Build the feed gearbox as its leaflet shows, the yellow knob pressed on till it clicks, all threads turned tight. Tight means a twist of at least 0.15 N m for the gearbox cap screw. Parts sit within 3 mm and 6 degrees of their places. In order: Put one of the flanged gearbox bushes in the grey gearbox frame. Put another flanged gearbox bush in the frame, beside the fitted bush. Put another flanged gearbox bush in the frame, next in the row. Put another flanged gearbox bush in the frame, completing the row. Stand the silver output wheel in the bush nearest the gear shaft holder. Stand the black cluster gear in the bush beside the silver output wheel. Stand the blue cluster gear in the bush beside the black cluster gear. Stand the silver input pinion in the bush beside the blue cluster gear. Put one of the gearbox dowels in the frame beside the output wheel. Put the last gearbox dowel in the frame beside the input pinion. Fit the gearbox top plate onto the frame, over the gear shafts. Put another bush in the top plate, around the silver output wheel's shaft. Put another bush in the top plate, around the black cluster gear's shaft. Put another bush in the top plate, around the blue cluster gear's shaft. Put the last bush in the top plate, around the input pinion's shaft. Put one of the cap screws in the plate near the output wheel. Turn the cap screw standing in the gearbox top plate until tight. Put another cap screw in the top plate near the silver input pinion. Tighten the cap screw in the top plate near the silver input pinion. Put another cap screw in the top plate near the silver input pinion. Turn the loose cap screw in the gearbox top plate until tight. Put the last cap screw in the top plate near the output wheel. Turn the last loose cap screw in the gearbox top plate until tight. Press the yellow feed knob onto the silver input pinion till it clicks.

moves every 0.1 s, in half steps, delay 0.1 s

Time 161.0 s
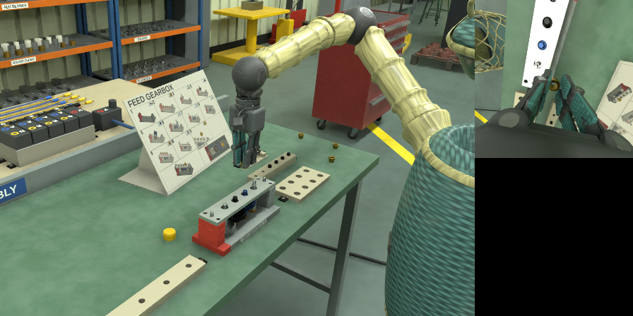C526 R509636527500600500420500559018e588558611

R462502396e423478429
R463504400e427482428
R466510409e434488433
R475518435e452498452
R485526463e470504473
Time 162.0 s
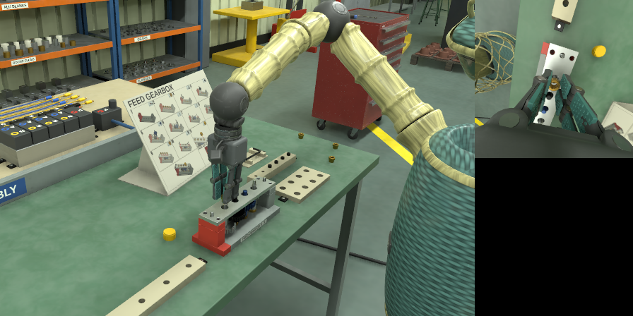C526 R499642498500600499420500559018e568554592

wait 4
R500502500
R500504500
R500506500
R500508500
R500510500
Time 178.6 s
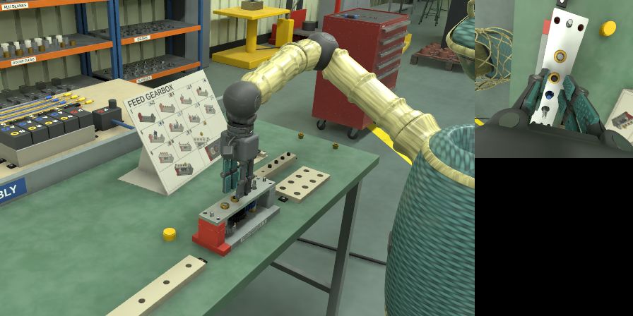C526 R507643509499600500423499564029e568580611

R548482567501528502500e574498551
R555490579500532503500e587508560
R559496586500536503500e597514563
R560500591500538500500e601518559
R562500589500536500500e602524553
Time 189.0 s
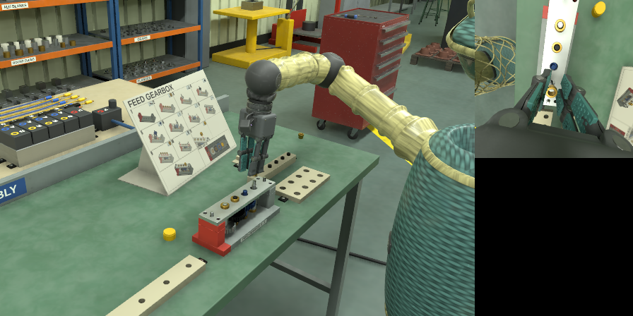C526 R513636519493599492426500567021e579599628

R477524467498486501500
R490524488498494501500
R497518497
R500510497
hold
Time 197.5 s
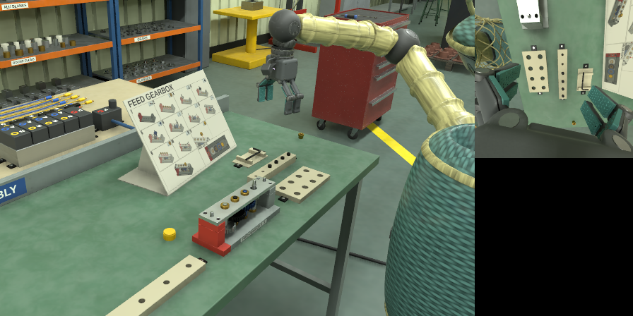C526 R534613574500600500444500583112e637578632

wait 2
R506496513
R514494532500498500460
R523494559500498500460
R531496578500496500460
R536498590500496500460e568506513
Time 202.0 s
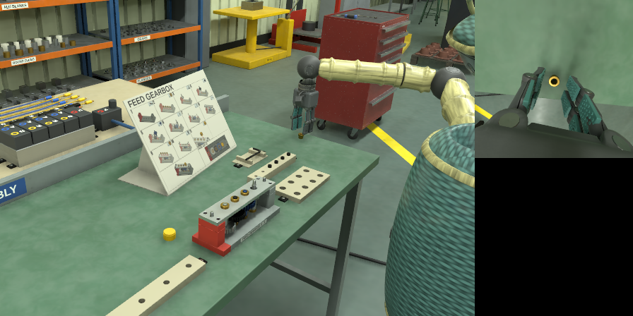C526 R570666667499600500431500572042e688610643

R499510498
hold
R500500497
R500498497502500499460
R499498498502500499460
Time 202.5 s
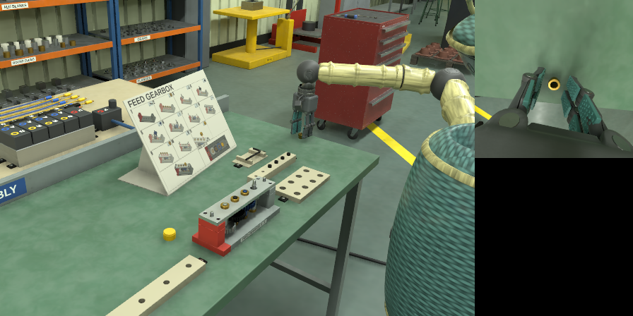C526 R570669667499600500431500572042e688611643

R499498498500500500462
R500500500
hold
hold
hold
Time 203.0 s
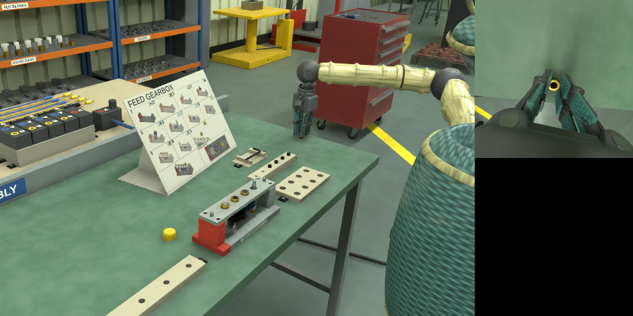C526 R570669667500600500431500572018e688611643

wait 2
R499480498
R499456498e499490498
R499426496500498500500e496484498
R498408491e495476497
R493398482502498499500e489470496
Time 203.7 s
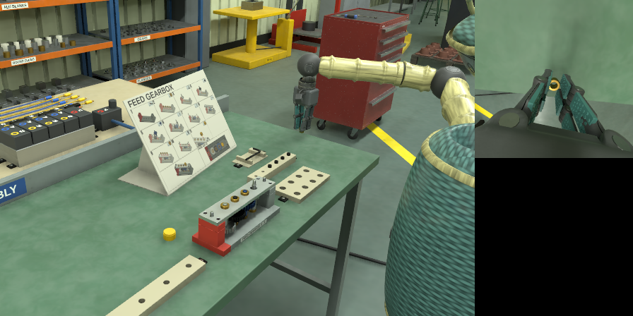C526 R570660666500600500430500572018e688609643

R490400472502496499500
R483406457
R477420441499498498500
R470448423499496498500
R464476407e472484500
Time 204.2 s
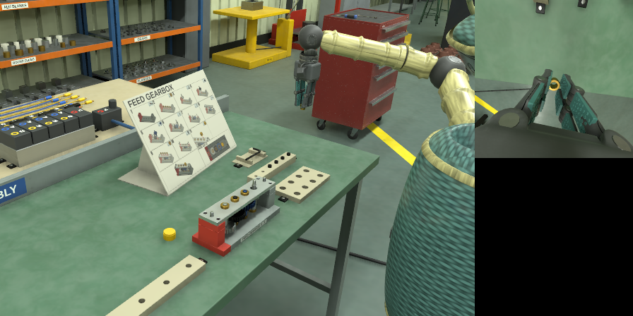C526 R565633655500600501428499570018e682597641

R462492401500498500500
R461498400498496501500
R461500400
R462500399498498501500e457484499
R462500399500498500500e452484499
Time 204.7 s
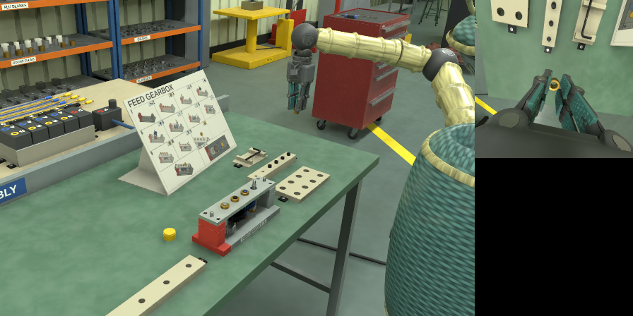C526 R556632631500600501426499568018e675593641

R461502400499496498500e446478495
R459500398497496500500e445476494
R459500398498496501500e444476492
R461500400e440474490
R461500400498498501500e437474487
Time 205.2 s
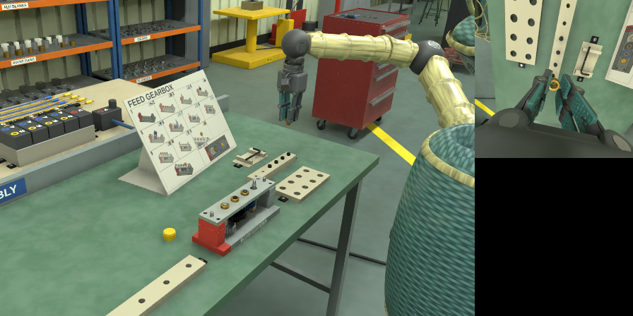C526 R546632603500600501424500565018e660587639

R461500400e432474484
R461500400500496500500e429474481
R461500400e427472478
R461500400498496501500e426472474
R461500400e426472471
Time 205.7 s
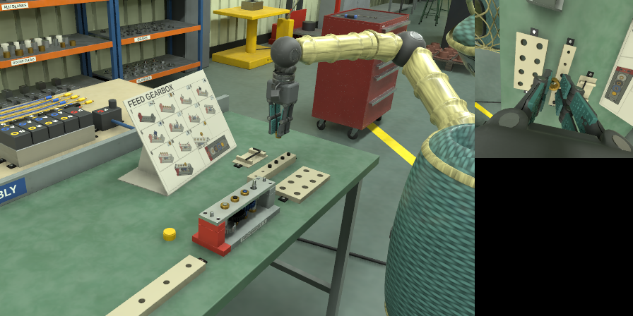C526 R535632573500600501423499563018e637578632

R462500401498498501500e423476468
R461500400498496501500e424476465
R461500400e420478460
R463500400500498500500e419478456
R462502401500498500500e422480453
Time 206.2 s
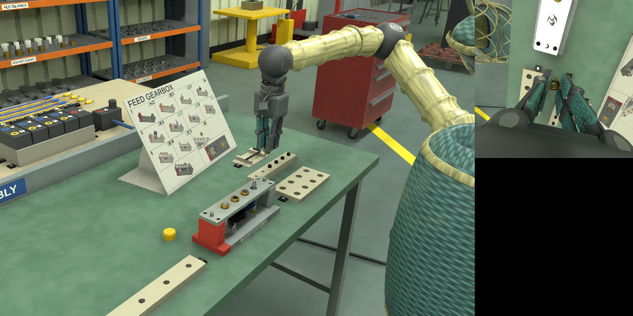C526 R526632548500600501421499561018e620572624

R463504406498496501500e426484452
R466508416e434488456
R478518443e453498469
R489526468e472506485
R495522488
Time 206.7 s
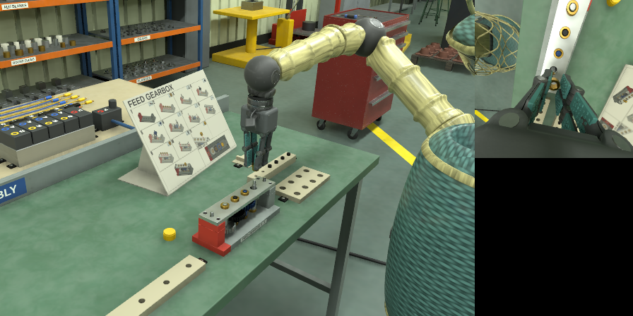C526 R517635524500600501420499560018e600568610

R499516498
R500508500500498500500
R500502500
hold
hold
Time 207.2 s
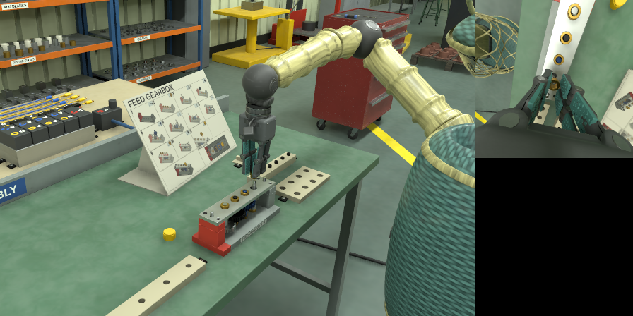C526 R517638524500600500419500559018e599569611

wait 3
R503502500
R503506500
R503510500
R500510500
R500510500
R500510500
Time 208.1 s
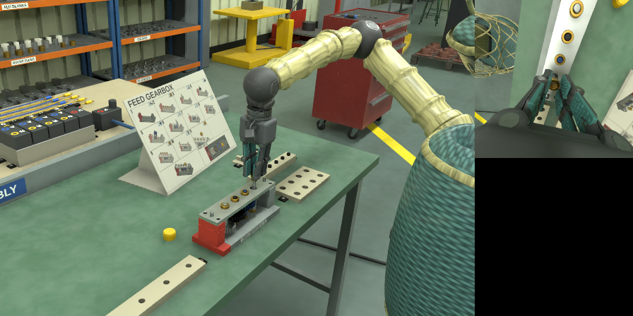C526 R517640524500600500419500559018e599570611

R500510500
R500508500
R500508500
R500510500e495510504
R500510500
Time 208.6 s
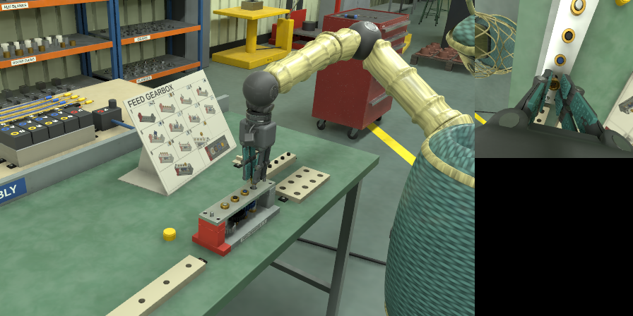C526 R518643524500600500419500559018e599570611

R500510500
R500510497
R500510497
R500510500
R500508500
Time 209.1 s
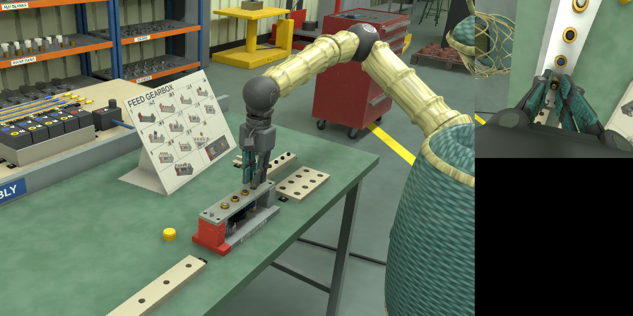C526 R518646524500600500419500559018e598572612

R500508500
R500510500
R500510500
hold
R500502497
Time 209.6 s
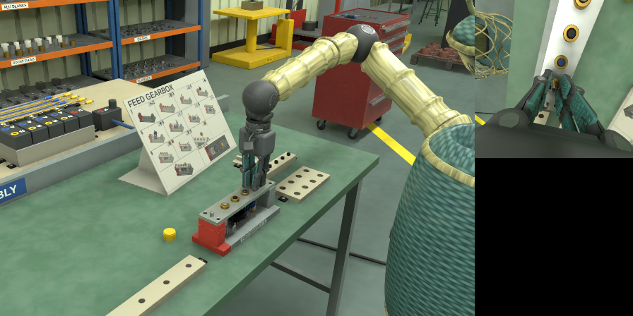C526 R518648524500600500419500559018e597573612

R500502497
R500504500
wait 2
R500502500
R500500500
hold
R500500500500500500511
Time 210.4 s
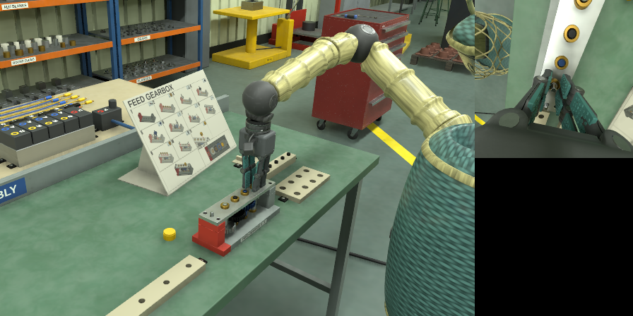C526 R518648524500600500419500559018e597573612

hold
hold
hold
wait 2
R500482500500504500500e503498500
R501462504500510500500e512486498
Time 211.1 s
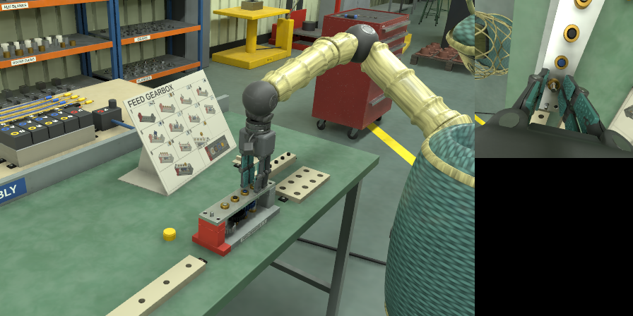C526 R518648524500600500419500559029e598573612

R505444522500520500500e528474503
R508436540500528500500e545470510
R513448565500534500500e558478519
R516470581500536500500e563492528
R516486588500534500500e564500533
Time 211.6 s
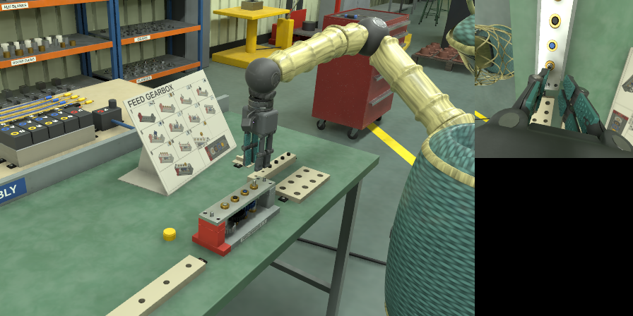C526 R519635533500600500433500574029e607567614

R518496590500534500500e561506532
R518500590502536499500e560508531
R517498592502536499500e560508528
R517500592500534500500e560508525
R517500592500534500500e559508524
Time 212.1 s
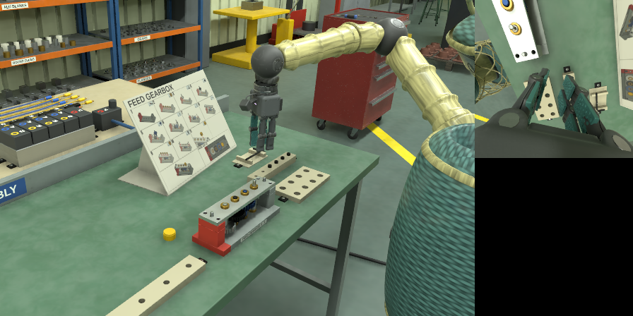C526 R524633560500600500464500593029e627570625

R517504592502536499500e552510522
R516512588503536500500e548514520
R514534577503534500500e539520519
R513554565500534500500e529526520
R509572548500534500500e517528517
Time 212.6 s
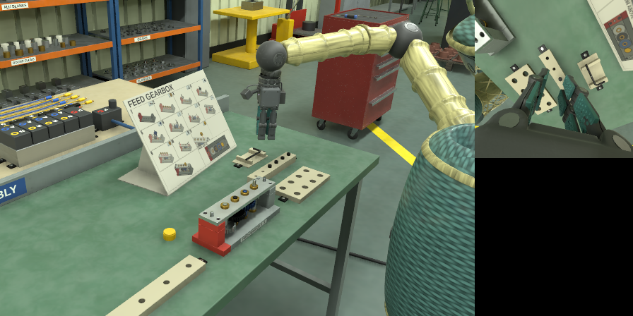C526 R528639584500600500497500600029e639575631

R504584530501534502500e506526513
R502578514503530500500e499524511
R501562504502522499500
R500542500500512500500
R502522499
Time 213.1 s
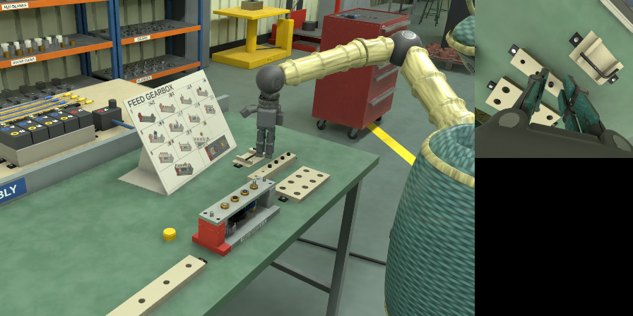C526 R529657590500600500522500597029e639580634

R502506499
R499500498
hold
hold
hold
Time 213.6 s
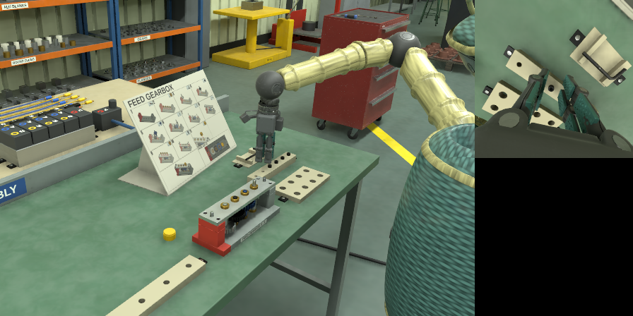C526 R529660590500600500524500597029e639581634

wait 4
R501500502
hold
hold
hold
R500516500
R500530500
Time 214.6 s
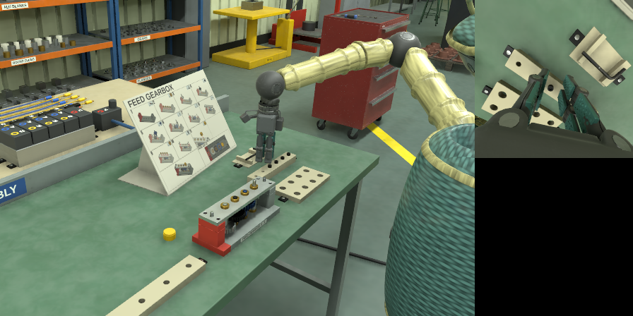C526 R529660590500600500524500597029e639581634

R500530500
R500518500e499512506
hold
R500502500
hold
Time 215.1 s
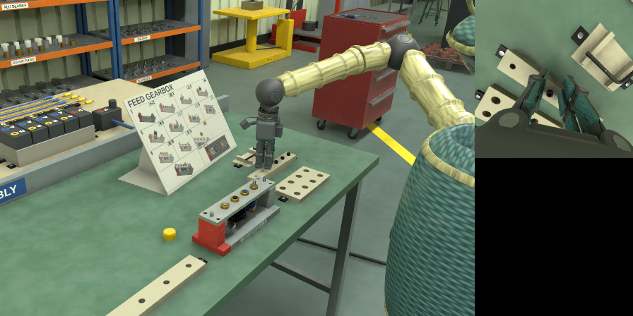C526 R529666590500600500524500597029e638583635

R499500498500500500471
hold
hold
hold
hold
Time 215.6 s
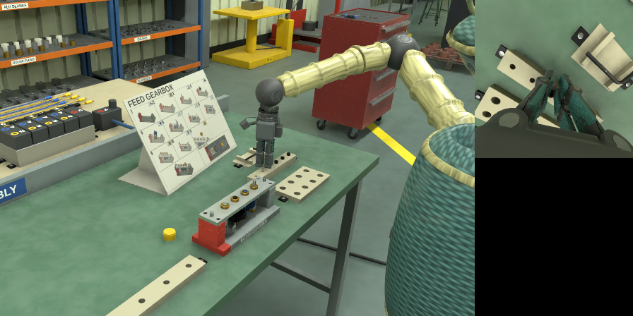C526 R529666590500600500524500597012e638583635

hold
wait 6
R500482500
R502458499
R499430496500496500500e509476492
R495410488500490500500e505470488
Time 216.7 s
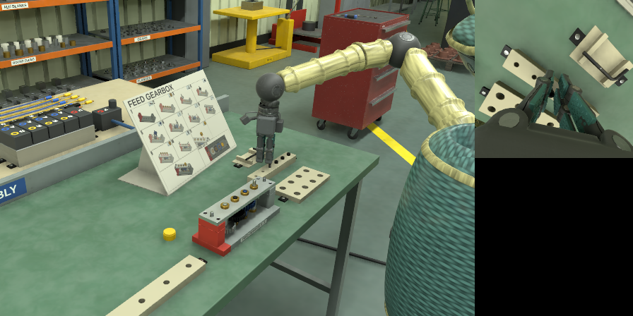C526 R529660590500600500524500597012e639581634

R488404476502486499500e492462481
R478410458502486499500e477460475
R469434435500486500500e457464471
R459460417500486500500e440470469
R456480409500486500500e428476467
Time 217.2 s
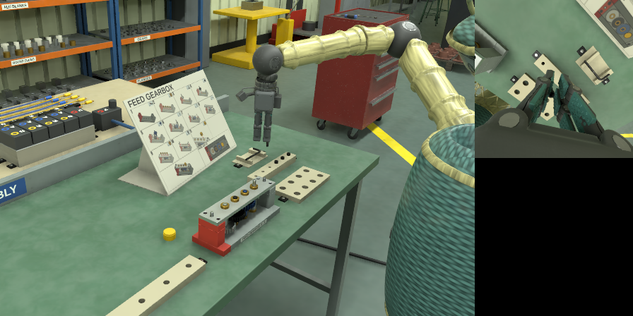C526 R523637576500600500510500600012e631570627

R454494405499486498500e425480464
R453500404500486500500e424484462
R453502404498486501500e424488459
R455502402498486501500e424488456
R453500401498486501500e422492453
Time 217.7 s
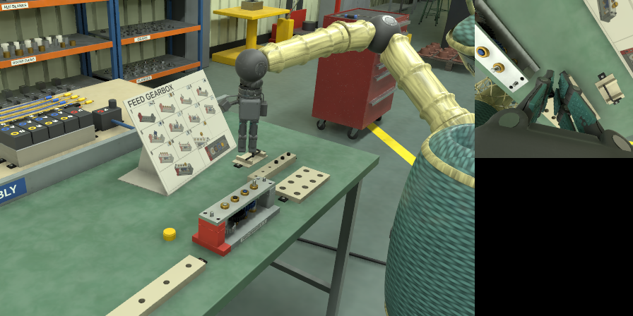C526 R511636550500600500496500600012e610565615

R453500404498486501500e422494450
R453502404500486500500e425494448
R454500405500486500500e427496444
R453500404498486501500e430498441
R454500405498488501500e432500440
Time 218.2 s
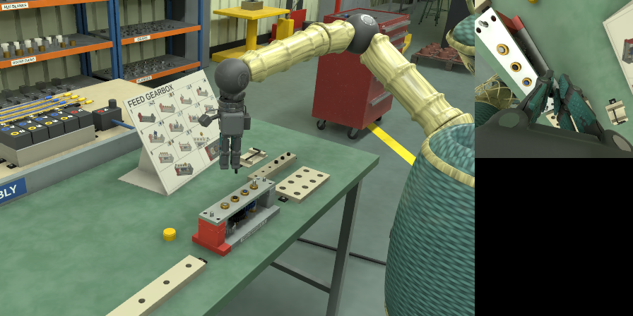C526 R499636526501600500484500599012e593564603

R454500405498488501500e432502437
R454500405500486503500e434504433
R454502405501486502500e437506430
R457504411500486500500e439510431
R460510418498488501500e449512439
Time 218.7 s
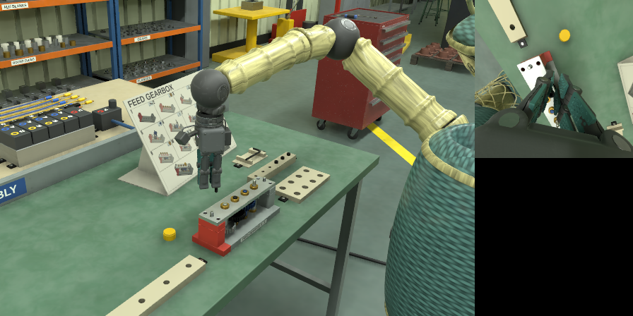C526 R487637500500600501472499596012e575565584

R474518444498492501500e464514460
R487524469498496501500e478514480
R495522488498498501500e489510493
R497516497e494508499
R500508500
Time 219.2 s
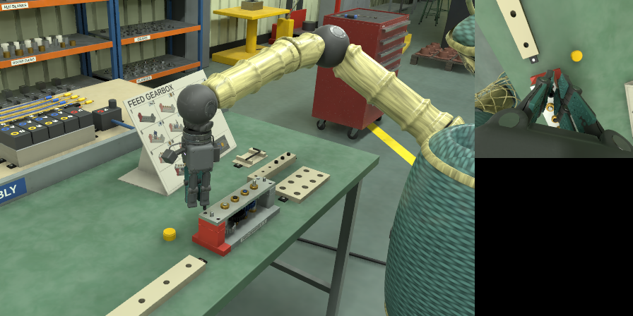C526 R482642489500600500467500594012e566568574

hold
hold
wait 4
R501502502
R503506503
R503510503
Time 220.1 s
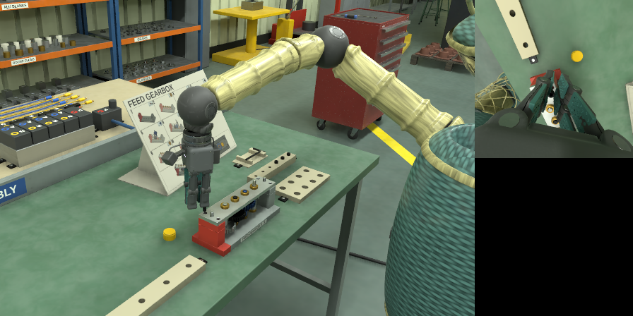C526 R482643489500600500467500594012e566569574

R501510502
R500510500
R500510500
R500512500
R500512500
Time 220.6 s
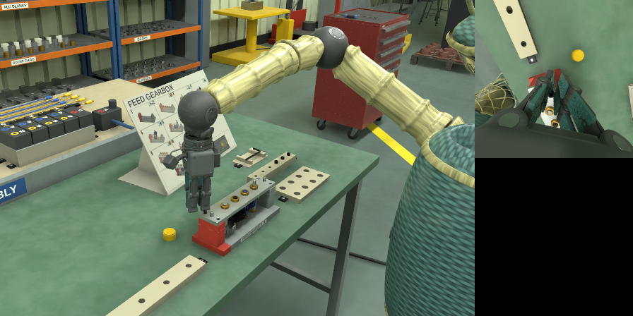C526 R483646489500600500467500594012e566569574

R500510500
hold
R499502498
R500504500
hold
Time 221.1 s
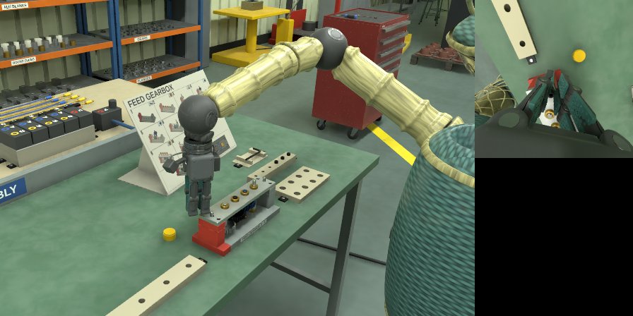C526 R483648489500600500467500594012e565570574

R500500500
hold
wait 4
R498500507500546500500
R499502514500594500500e517458483
R503502519501610502500e523452481
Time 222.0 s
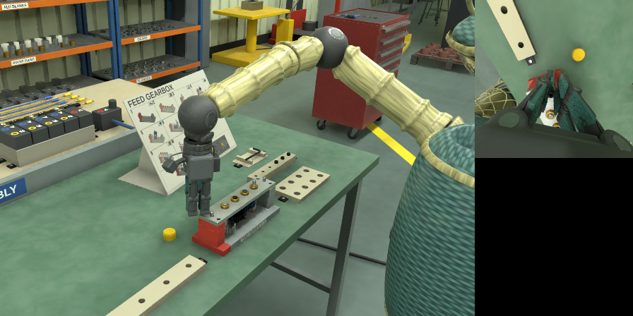C526 R483648490500600500480500598012e566568573

R507502518503612500500e525448477
R510502515502614499500e527444470
R514502514502612499500e527440464
R516502510502612499500e528440458
R518502509502612499500e528440453
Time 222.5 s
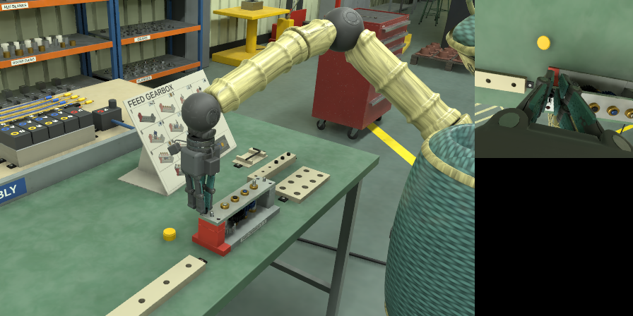C526 R484648494499600499575501566012e573554567

R517502504502594499500e526450453
R513502503502566499510e518464462
R503502500502508499508e499496493
R490502498502436499500e480534529
R483502496502396499500e469558547
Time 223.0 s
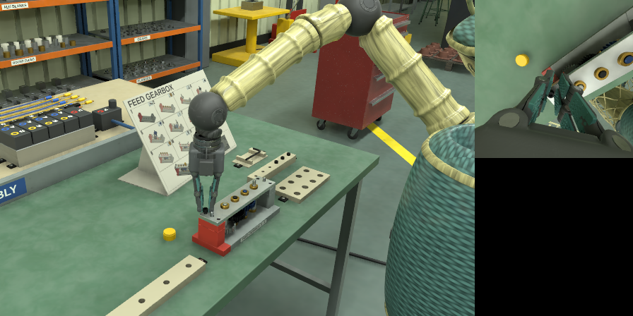C526 R487648496499600499600501506019e578544559

R482502491502386499500e468564545
R484498487500386500500e470560538
R487498485500386500500e471558534
R492500484500388500500e473554527
R496502483500388500500e475552523
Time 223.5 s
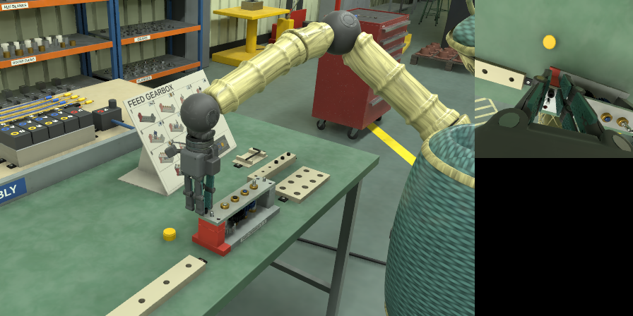C526 R483648493500600500537500593020e569562571

R499500483500398500500e479546518
R501500486500424500500e485534513
R501500494500470500480
R499500506500540500500
R502500514500592500500e517460483
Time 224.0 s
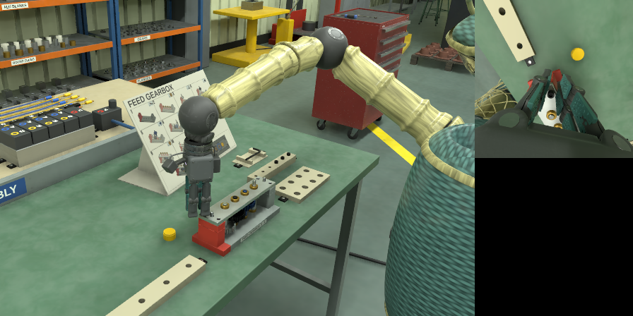C526 R482648490500600500478500598016e566567573

R504498517500610500500e521454482
R507498518500612500500e525448477
R511498517500614500500e528442471
R514500514502614499500e530442464
R518500509502612499500e529440457
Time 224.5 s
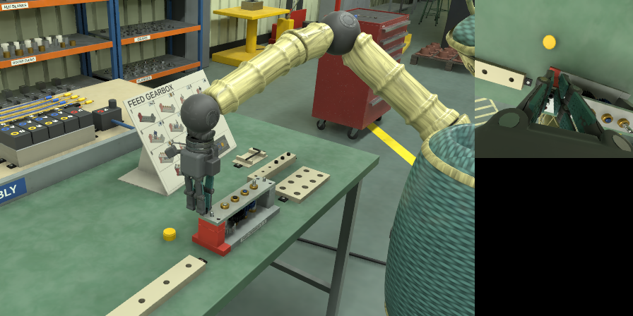C526 R483648494499600499565501576012e572556569

R518500506502608499500e528440453
R515500503502586499500e522452458
R511500501502554499510e514472470
R499500498502488499508e497508505
R489500496502420499500
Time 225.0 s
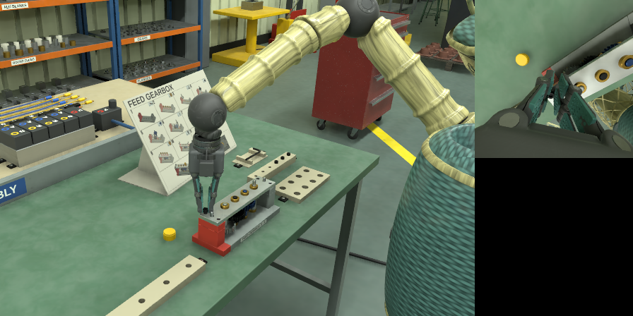C526 R487648496499600500600501502012e578544559

R482500497499390498500e470558548
R482500491499386498500e469564547
R487500487500388500500e470562538
R489500483500388500500e472556529
R493500482500388500500e474552525
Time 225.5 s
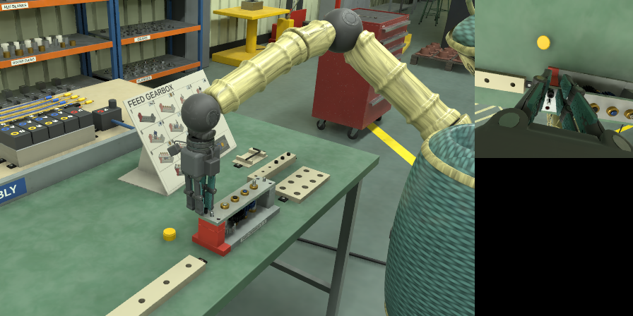C526 R483648493500600500550500587020e569561571

R497500481500388500500e475552521
R500500484500406500500e482542515
R501500489500434500480e488528510
R500500497500490500500e498504501
R499500508500558500500e511474491
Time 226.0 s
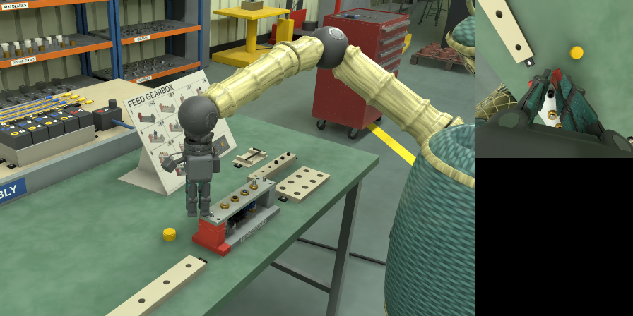C526 R483648489500600500472500596013e565569574

R501500517500600500500e520456483
R504500517501612502500e525448479
R508500516503614500500e525446474
R513500515502614499500e528442468
R515500511502612499500e529440463
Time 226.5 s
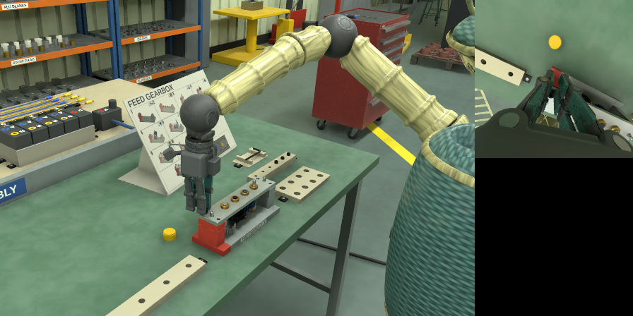C526 R483648493499600500553501585012e570559570

R518500509502610499500e528440456
R518502506502602499500e528442453
R515502503502580499500e521456459
R510502499502550499500e512474471
R506502501502522499500e504488483
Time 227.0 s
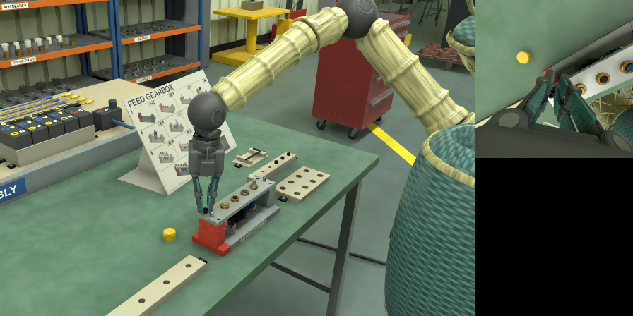C526 R487648496499600499600501506012e578544560

R503502500502506499500
hold
hold
R497502500502480499510
R494500499502456499507e486526524
